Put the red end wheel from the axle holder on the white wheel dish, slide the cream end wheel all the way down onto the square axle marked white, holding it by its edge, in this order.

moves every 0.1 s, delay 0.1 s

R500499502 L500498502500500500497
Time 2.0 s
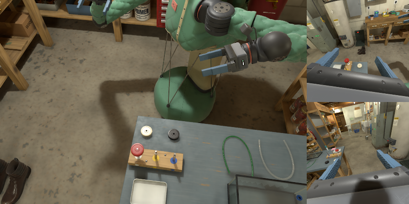C555 R434655483479517404402496521110e414748602 L539637381405532498511539592110e700664427

L494500496501498500500
L485504488502496499492
L473509478504493497500e483474477
R500499501 L464513471505490497500e473481464
L459516466506488496500e466494453
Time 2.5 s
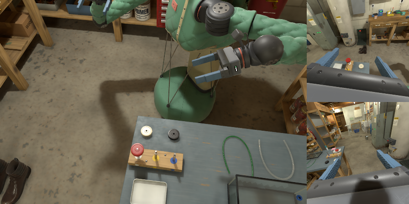C555 R433655483479517404402496521110e414748602 L532640375407535493506534594110e697659423

L458518465507486496500e463497452
L459521466508484495490e462487457
L461525469508482495500e462482462
R501498503 L465527473508482495496
L469528477509482495500
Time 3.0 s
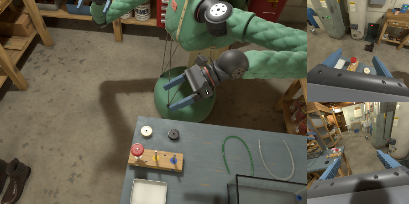C555 R433655483479517404402496521110e414747602 L510652357414545475483522596088e679653402

L474529480509482495496
L478531484509482495500
L482532488509482494497
L485532492509481494500
L487532494509482494497
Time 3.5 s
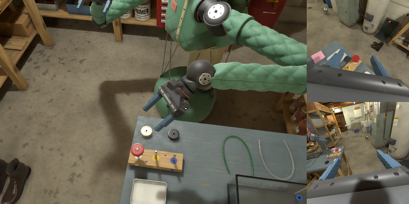C555 R434655483479517404402496521110e414747602 L497670348432560458453508588081e658657384

L488533496509482495500
L489534496509482495497
L490535496509482494500
L489538494508484494497
L487540492507486495500
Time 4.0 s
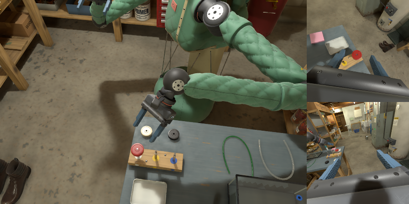C555 R434655483479517404402496521110e414747602 L490689345452573451429501571072e641671373

L488540491506489496500
L490533491503493498500
L494521494
L498508498500499500500
hold
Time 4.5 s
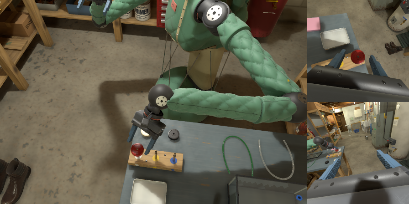C555 R434655483479517404402496521110e414747602 L486704340461577450422500562072e633679370

hold
hold
L500499501
L500498502
hold
L501496502
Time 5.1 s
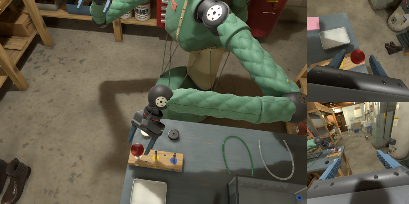C555 R434655483479517404402496521110e414747602 L486704341461577450422500562072e632679370

L501497502
hold
hold
L498507500500500500490
L496515499500500500488
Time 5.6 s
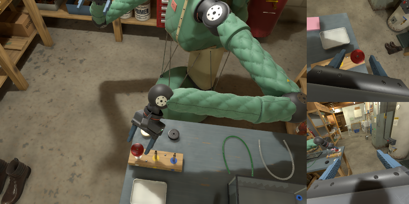C555 R434655483479517404402496521110e414747602 L486704341461577450422500562072e633679370

L497516500
L499509500
L500504501
hold
hold
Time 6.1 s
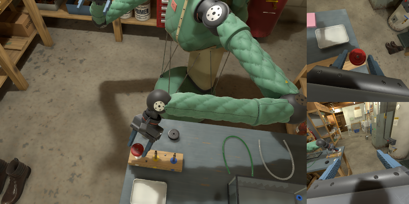C555 R434655483479517404402496521110e414747602 L484710340461577450422500562060e632680369

L501497501500500500460
L501497501500500500460
L501498501500500500460
L500498501499500500460
L500498501499500500490
L500498501500500500490
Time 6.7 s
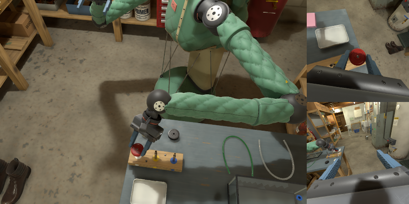C555 R434655483479517404402496521110e414747602 L485710340461577450422500562049e632680369

L500498501500500500490
hold
hold
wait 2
L500490501
L501481501
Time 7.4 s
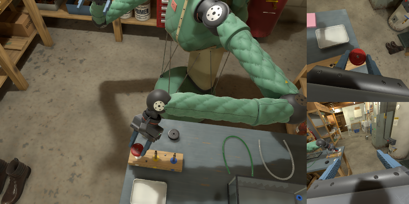C555 R434655483479517404402496521110e414747602 L484709340461577450422500562049e632680369

L501472500
L502471495500499500500
L506481480500496500500
L511496465500493500500
L514512457500492500500
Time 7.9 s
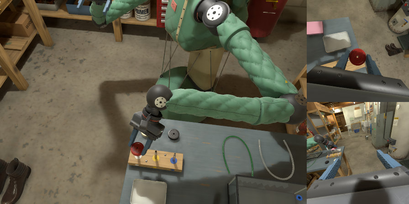C555 R434655483479517404402496521110e414747602 L486700332463578449419500558049e631680369

L514520455499492500500
L514524455499492500500
L513524457499492500500e496504498
L512526462500493500500
L510527469499494500500
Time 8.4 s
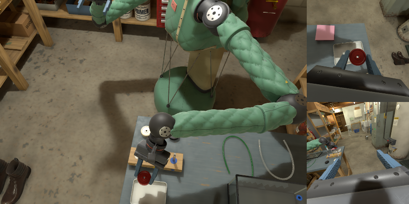C555 R434655483479517404402496521110e414747602 L492712311470578444412500547049e632680369

L507528480499495500500
L505522489
L503512496
L501502500500499500500
L500498502
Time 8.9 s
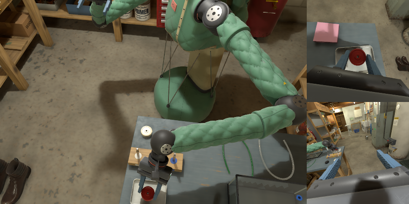C555 R434655483479517404402496521110e414747602 L495723303473577442409500542049e631681369

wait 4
L501497502
hold
hold
L500497501
hold
L500502501
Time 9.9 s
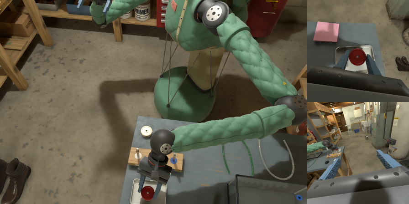C555 R434655483479517404402496521110e414747602 L495723303474577442409500542049e631682369

L500510501
L500514500
L500511500
L501505501500500501512
L501501502
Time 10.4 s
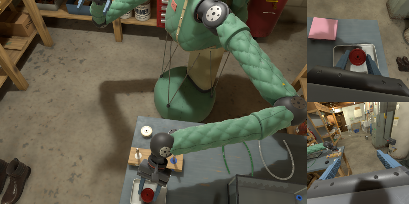C555 R434655483479517404402496521110e414747602 L494729303474577442409500542049e631683369

hold
hold
hold
hold
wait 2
L500484502
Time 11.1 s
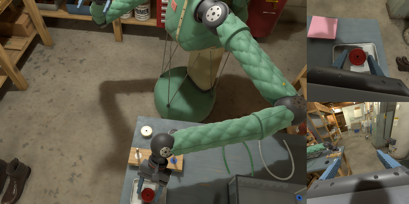C555 R434655483479517404402496521110e414747602 L494729303473577443409500542061e631682369

L500469503
L500452504500501500500
L501445507500502500500
L500442514500503500500
L500449524500504499503
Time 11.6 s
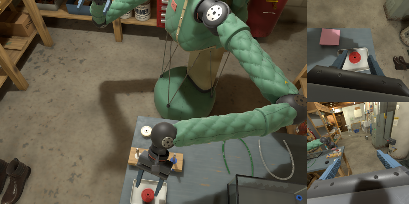C555 R434655483479517404402496521110e414747602 L494710305472577443410500543061e631680369

L499467540500507500500
L498486554500509500505
L498499560500510500500
L498503561500510500500
L498506561500511500500
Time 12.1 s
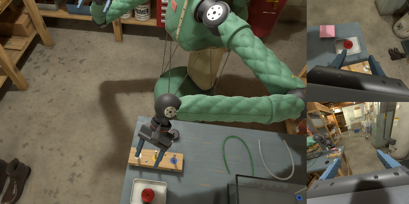C555 R434655483479517404402496521110e414747602 L494699331464577448418500557066e639673372

L498507562500511500504
L498506562501511500500
L498507562501510500500
L498514555501509500500
L498523547500509500500
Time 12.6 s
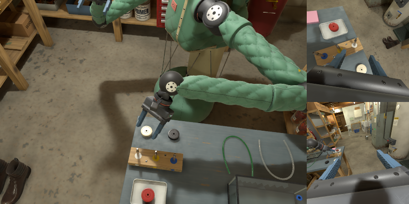C555 R434655483479517404402496521110e414747602 L493703359456577454428500569070e643669374

L499531532500507500500
L500533519501504500503
L500532510501502500500
L500527507500502500500
L501516505
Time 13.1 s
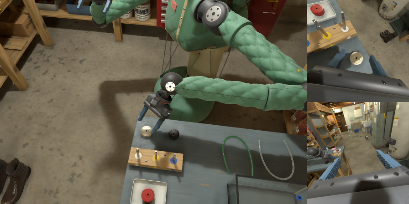C555 R434655483479517404402496521110e414747602 L493720371452577458435500576073e644669375

L501504503
hold
hold
hold
hold
L499509499500500500490
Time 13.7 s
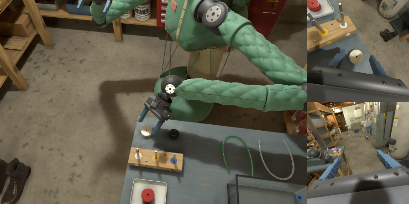C555 R434655483479517404402496521110e414747602 L493722371452577459435500576073e644669375

L498518498500500500487
L498519498
L499512499
L500505501
hold
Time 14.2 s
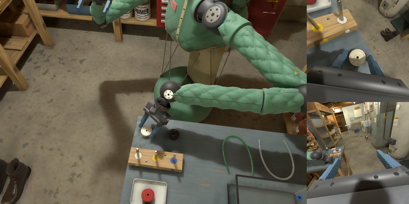C555 R434655483479517404402496521110e414747602 L492729370452577459435500576060e643671374

hold
L501499501500500500460
L501499501500500500460
L501498501500500500460
L500498501500500500490
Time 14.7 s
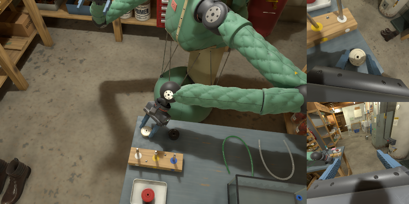C555 R434655483479517404402496521110e414747602 L492730370452577459435500576049e643671374

L500498501500500500490
L500498501500500500490
hold
hold
L501498501
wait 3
L500487501
L500475500
L499462496
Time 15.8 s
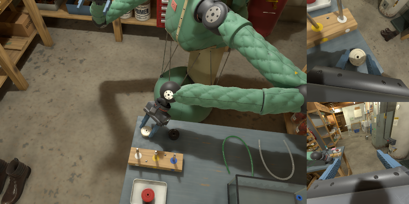C555 R434655483479517404402496521110e414747602 L492727370452578459435500576049e643670374

L497456490
L495456479
L492461469
L490468462
L489472459
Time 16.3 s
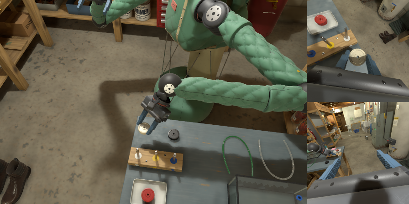C555 R434655483479517404402496521110e414747602 L489707360452578459435500576049e641671373

L490479459
L491485462
L493499472
L496510485
L499510495
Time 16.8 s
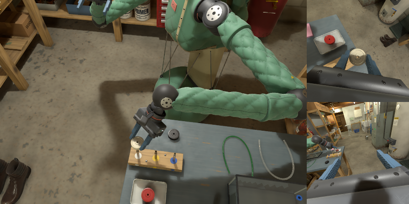C555 R434655483479517404402496521110e414747602 L484702341452578459435500576049e636676371

hold
hold
hold
hold
hold
L500501501
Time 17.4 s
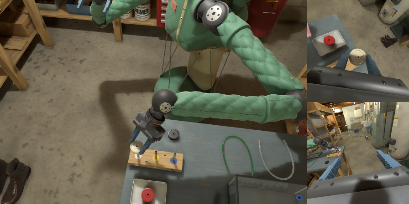C555 R434655483479517404402496521110e414747602 L484704340452578459435500576049e636676371

L500502501
L501503502
L501503502
L501503501
L500503501
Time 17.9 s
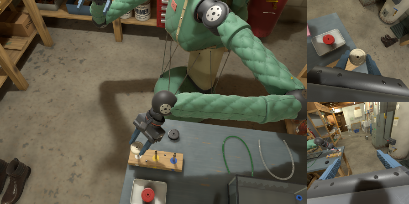C555 R434655483479517404402496521110e414747602 L484707340452578459435500576049e636676371

hold
hold
hold
L500501501
L500504501
L501507501
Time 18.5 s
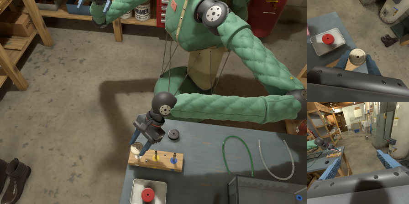C555 R434655483479517404402496521110e414747602 L484708340452578459435500576049e636676371

L501506501
L500504501
hold
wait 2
L500501501500500500521
hold
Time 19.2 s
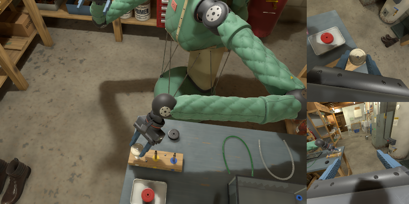C555 R434655483479517404402496521110e414747602 L484710340452577459435500576049e637676371

hold
hold
L502491503
L504480504
L508467507
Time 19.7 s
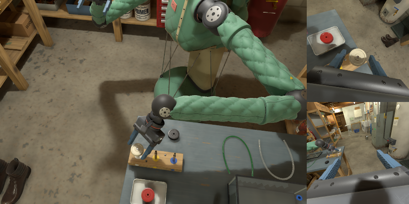C555 R434655483479517404402496521110e414747602 L484709341452577459435500576070e637675371

L513458512
L519454518
L524455523
L524462522e515488507
L520471518e511495506
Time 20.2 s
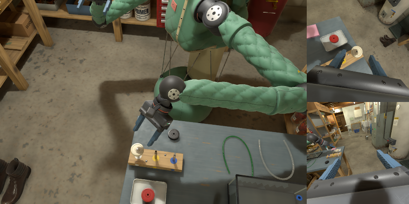C555 R434655483479517404402496521110e414747602 L492691347452577459435500576070e643669374

L512481512e505499503
L506492506
hold
hold
hold
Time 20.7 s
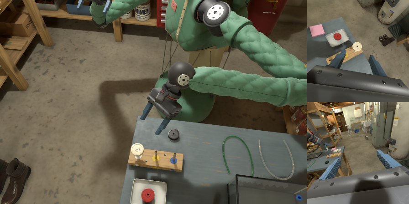C555 R434655483479517404402496521110e414747601 L497684352452577459435500576070e648665377

hold
hold
hold
hold
hold
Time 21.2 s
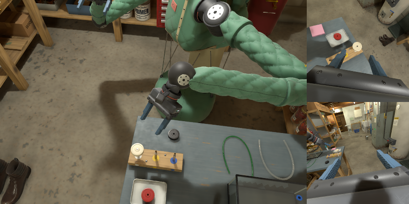C555 R434655483479517404402496521110e414747601 L498683352452577459435500576070e648665377

hold
hold
hold
hold
hold
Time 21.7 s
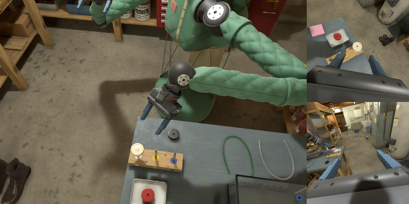C555 R434655483479517404402496521110e414747601 L498684352452577459435500576070e648665377

done
